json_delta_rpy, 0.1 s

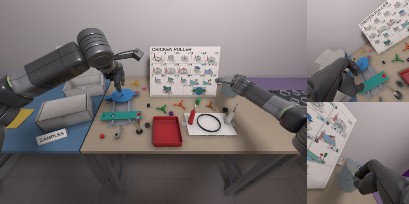R 762 -409 101, 43 -21 -88, 79 -38 48, 0, tips 14 39 123, 24 51 125, 4 52 124, -10 40 60, -21 40 54. L 518 180 245, 5 1 -100, -98 -17 -5, 29, tips 15 -25 124, 24 -69 125, 6 -69 125, -10 -40 66, -21 -40 60. Base. Camera 88 6 548, 75 6 -66, 8 -100 0

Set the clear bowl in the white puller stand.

{"right": {"position": {"x": -10.8, "y": 2.0, "z": 22.9}, "rotation": {"roll": 0.0, "pitch": -0.2, "yaw": 0.5}, "ring": {"ring_x": 0.1, "ring_y": 0.5, "ring_z": -1.3}, "little": {"little_x": -0.2, "little_y": 0.7, "little_z": -1.1}}, "left": {"grip": 0.31}}
